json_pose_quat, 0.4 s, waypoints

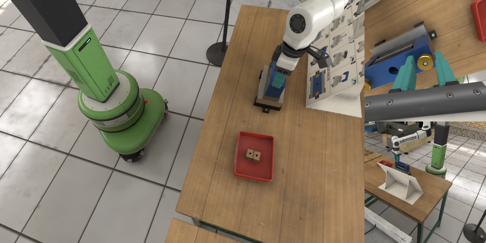R 855 39 981, 0 0 -100, -10 -99 0, 36. Base. Camera 811 -501 1561, -28 40 -87, 90 43 -8
{"arm": {"position": [0.855, 0.039, 0.981], "rotation": [0.000, 0.999, -0.050, 0.001], "gripper": 0.036}, "base": [0.000, 0.000, 0.000]}

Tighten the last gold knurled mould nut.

{"arm": {"position": [0.855, 0.038, 0.981], "rotation": [0.000, 0.947, 0.323, 0.001]}}
